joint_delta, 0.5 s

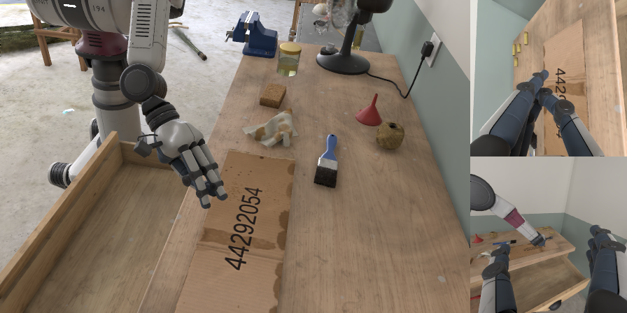R joints 148 43 69 127 19 11 9, 482 49 1322, 45 89 -7, 89 -43 16, 126, tips 0 -75 145, 23 74 147, 0 74 147, -23 74 147. L joints 141 13 -5 95 74 36 -31, 680 500 1002, 49 64 -60, -10 -64 -76, 0, tips 0 -20 140, 23 -9 155, 0 -33 158, -23 -9 155. Torso joints 185. Camera 1162 613 1486, -78 -10 -62, -18 98 6

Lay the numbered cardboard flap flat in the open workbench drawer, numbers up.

R501500500500500500500500 L410591655390626789357500t500487489i500499500m500507498r500499500
